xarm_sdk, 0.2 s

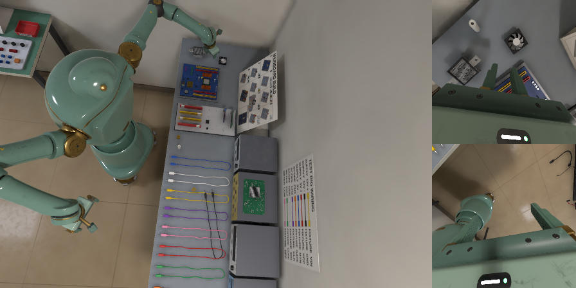R 300 -457 276, 0 0 -100, 0 -100 0, 110. L 396 628 93, 16 26 -95, 86 -51 0, 28. Base. Camera 647 -355 1371, 0 34 -94, 91 40 14
right.set_servo_cartesian([299.8, -457.4, 276.3, -180.0, 0.1, 0.0])
right.set_gripper_position(850)
left.set_servo_cartesian([395.9, 628.1, 92.8, 179.8, -17.5, 59.2])
left.set_gripper_position(218)
base.move(0.0, 0.0, 0.0)

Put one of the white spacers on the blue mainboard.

right.set_servo_cartesian([299.9, -457.7, 276.1, -180.0, 0.1, 0.0])
left.set_servo_cartesian([379.4, 685.4, 93.0, 179.9, -22.8, 70.2])
left.set_gripper_position(241)
